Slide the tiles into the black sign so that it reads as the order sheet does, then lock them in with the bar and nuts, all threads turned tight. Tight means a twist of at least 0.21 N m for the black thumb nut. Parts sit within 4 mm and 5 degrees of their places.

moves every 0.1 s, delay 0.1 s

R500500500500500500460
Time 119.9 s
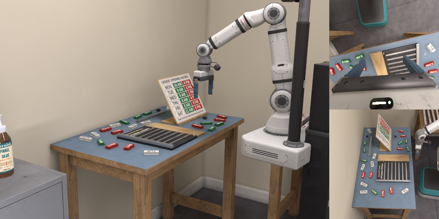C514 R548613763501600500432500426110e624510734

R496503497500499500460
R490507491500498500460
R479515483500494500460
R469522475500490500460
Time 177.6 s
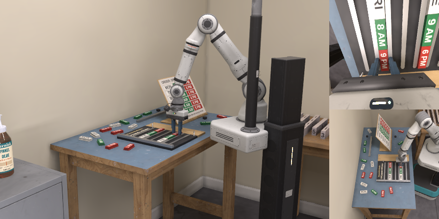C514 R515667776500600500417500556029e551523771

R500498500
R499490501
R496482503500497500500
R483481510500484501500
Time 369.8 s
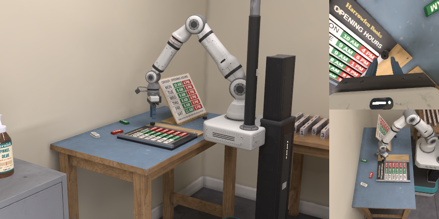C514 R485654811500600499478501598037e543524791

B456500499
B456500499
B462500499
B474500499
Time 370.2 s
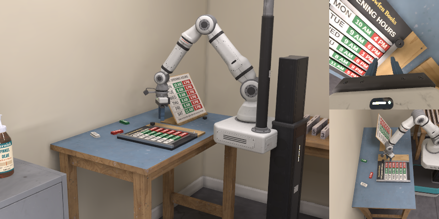C514 R498654799500600500478500598037e555524780

hold
hold
hold
hold
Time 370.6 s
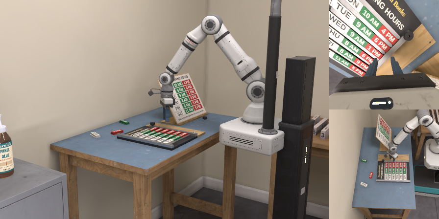C514 R501654797500600499478501598037e558524778

hold
hold
hold
hold
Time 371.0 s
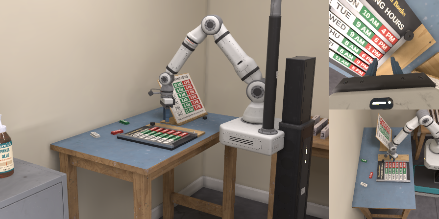C514 R502654796500600499478500598037e558524778

R506500507500496500506 B500500500
R513501517500489500500
R524502530500478500500
R532502539501468500500
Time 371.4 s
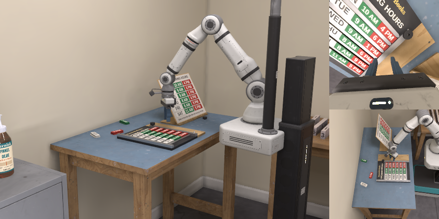C514 R505654801500600499469501595043e560523781

R538503547501460500500
R541503550501456500500
R542503552500455500500
R541503552501455500500
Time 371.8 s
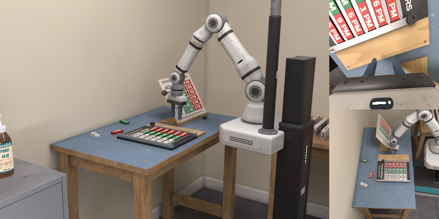C514 R520656819499600500423500564043e568522791

R542503552501454500500
R542504552501454499500
R542503553501455499500
R542504553501455499500
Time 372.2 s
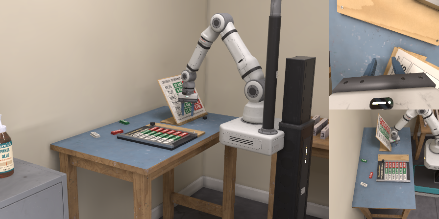C514 R538657840500600499400500506043e576523803

R542503552501455500500
R541504551501456500500
R536504545501460499500
R531506538501466499500
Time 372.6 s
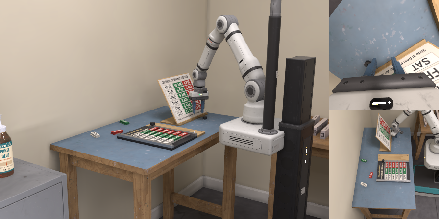C514 R552658858499600499411499454043e583525811

R521507527501475499500
R514508517501483500500
R506505508501491500500
hold
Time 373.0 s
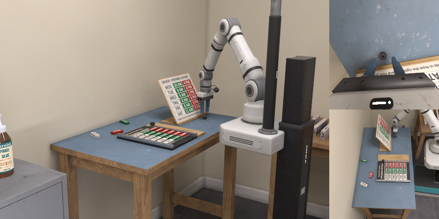C514 R563661870499600500436499423043e587529819

hold
hold
hold
R500504499
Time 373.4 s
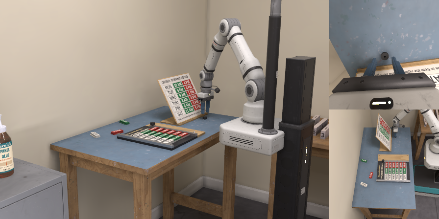C514 R563662870500600500437500422043e587529819

R499508499
R499513499
R499514499500501500500
R500514499
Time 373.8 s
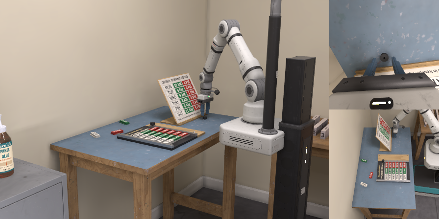C514 R562666870500600500436500423043e586532821

R500513500
R500510500
R501507500
R500503500
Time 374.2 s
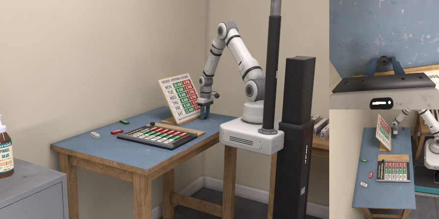C514 R562670870500600500436500423043e585534823

R500501500
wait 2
R501500500500500500460
R500500500500500500460
R500500500500500500460
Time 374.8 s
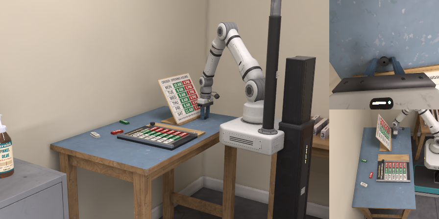C514 R562671870500600500436500423043e585535824

R500499500500500500460
R500499500500500500467
hold
R500494499500499500500
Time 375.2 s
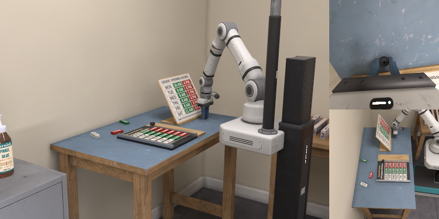C514 R562671870500600500436500423026e585535823

R500485499
R498475490500487500500
R494470475500468500500
R490474459500451499500
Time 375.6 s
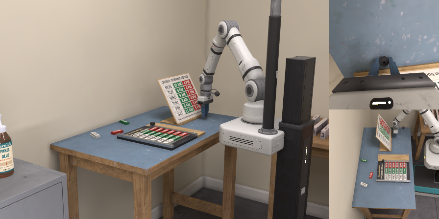C514 R562665868500600500441500419026e586531820

R488484447500443499500
R486494441500440500500
R485499439500440500500
R485500438500440500500
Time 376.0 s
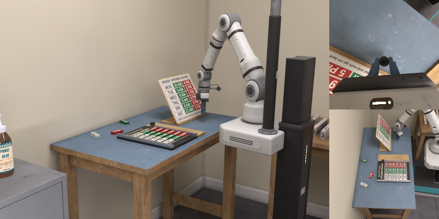C514 R557658849500600501511501401026e585522806

R486500438499439500500
R486500438499439500500
R485500438500439500500
R485500438500440500500
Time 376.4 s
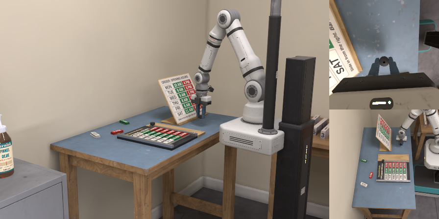C514 R550658821500600500588500452026e579516791

R485499438500440500500
R485500438499439500500
R485500438499439500500
R486500442499443500500
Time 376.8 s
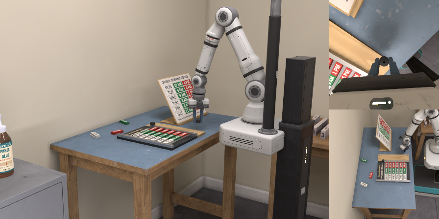C514 R544658797500600501594500534026e575514778

R487500448499449500500
R490501459499460500500
R493503472499473500500
R496504484499485500500
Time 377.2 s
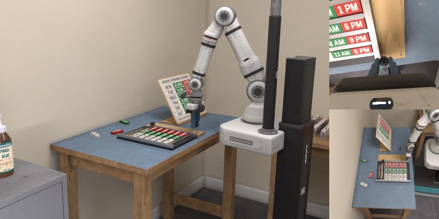C514 R539658778500600500554499584026e572514768

hold
R499501499500498500500
hold
hold
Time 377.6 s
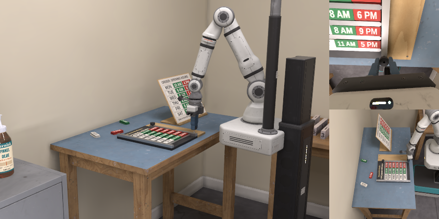C514 R539659775500600500545500589026e571514768

hold
R500501500
R500504500
R500505499
R500505500
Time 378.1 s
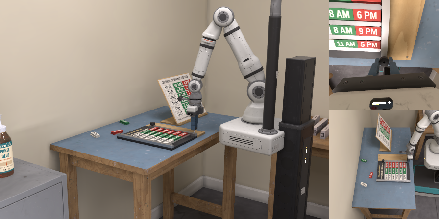C514 R539660775500600500545500589026e570515768

R500504500
R500504500
R500505500
R500505500
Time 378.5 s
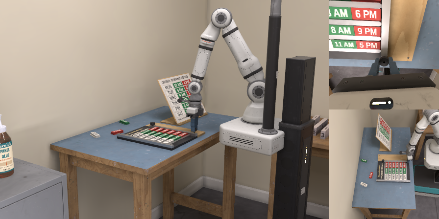C514 R538662775500600500546500589026e567516768

R500504500
R500502500
hold
hold
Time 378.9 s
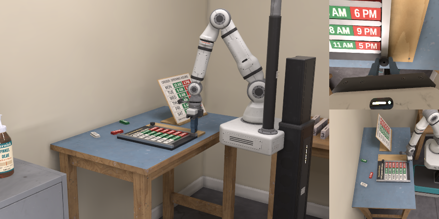C514 R538663775500600500545500589026e567517769

R501502500500523500500
R501502500500546500500
R501502500500559500500
R501502500500560500500
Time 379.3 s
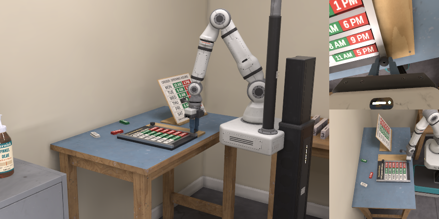C514 R538663775500600500576500565025e567517769

R501502500500561500500
R501502500500561500500
R501502500500560500500
R501502500499560500500
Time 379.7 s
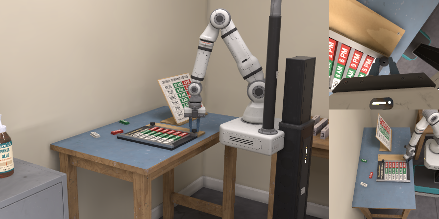C514 R538663775500600500597500477025e566517769

R501502500499560500500
R501502500500561500500
R501502500500561500500
R501502500500561500500
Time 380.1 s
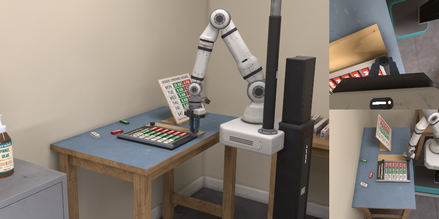C514 R538663775500600500557500418025e566517769

R501502500500560500500
R501502500500560500500
R501502500499560500500
R501502500499561500500
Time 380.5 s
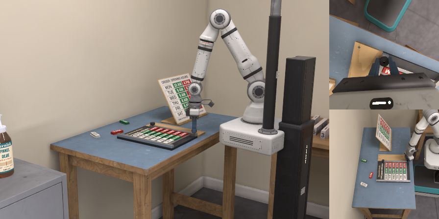C514 R538663775500600500478501403025e566517768

R501502500499561500500
R501502500500560500500
R501502500500560500500
R501502500500560500500
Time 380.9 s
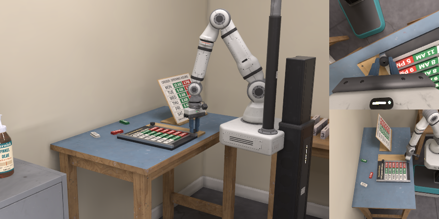C514 R538664775500600500408500460025e566517769

R501502500500561500500
R501502500500561500500
R500502500500560500500
R500502500500560501500
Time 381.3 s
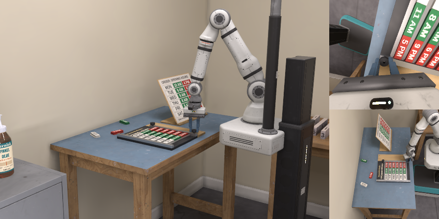C514 R538664775501600500405501532025e566517769

R500502500500560501500
R500502500500561500500
R500502500500561500500
R500502500500557500500
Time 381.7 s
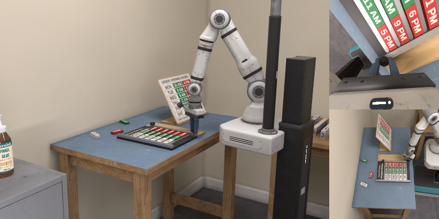C514 R538664775501600500469500595025e566517769

R500502500500537500500
hold
R500501500500503500500
hold
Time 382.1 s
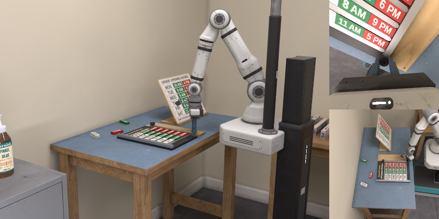C514 R538664775501600500501500600025e566517769

hold
R500501500500500500510
hold
hold
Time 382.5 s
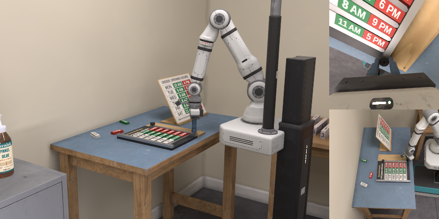C514 R538664775501600500502500600032e566517769

hold
R501500500500487500500
R500500500500464500500
R500500500500445500500
